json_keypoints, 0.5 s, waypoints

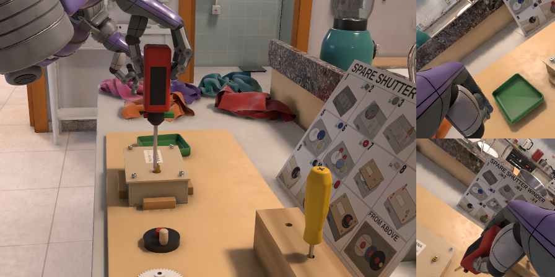R 495 -81 272, -2 1 -100, 100 3 -2, 36, tips 15 21 124, 21 71 125, 4 72 125, -12 71 122. L 474 269 150, 1 0 -100, -100 0 -1, 0, tips 21 -44 80, 17 -47 124, 6 -44 74, -10 -40 66. Base. Camera 414 -905 445, 19 92 -33, 98 -19 3
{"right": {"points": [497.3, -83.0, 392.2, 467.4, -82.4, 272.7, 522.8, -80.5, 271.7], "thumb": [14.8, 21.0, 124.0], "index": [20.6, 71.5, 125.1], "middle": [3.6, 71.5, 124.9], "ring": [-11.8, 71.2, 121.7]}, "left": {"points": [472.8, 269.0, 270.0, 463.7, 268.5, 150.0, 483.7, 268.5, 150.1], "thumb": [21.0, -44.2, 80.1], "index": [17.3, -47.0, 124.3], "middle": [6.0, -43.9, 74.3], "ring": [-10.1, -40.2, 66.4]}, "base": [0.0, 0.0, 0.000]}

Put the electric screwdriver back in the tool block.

{"right": {"points": [577.7, -165.5, 401.0, 556.0, -165.6, 281.2, 596.3, -163.9, 280.7], "thumb": [16.6, 63.2, 107.0], "index": [20.2, 48.0, 117.8], "middle": [4.3, 59.2, 121.4], "ring": [-11.8, 64.3, 119.6]}, "left": {"points": [473.2, 268.6, 269.7, 464.0, 268.3, 149.7, 484.0, 268.3, 149.8], "thumb": [21.5, -44.0, 80.7], "index": [17.0, -48.2, 124.6], "middle": [6.0, -43.9, 74.2], "ring": [-10.1, -40.2, 66.3]}, "base": [-0.2, 0.0, 0.000]}
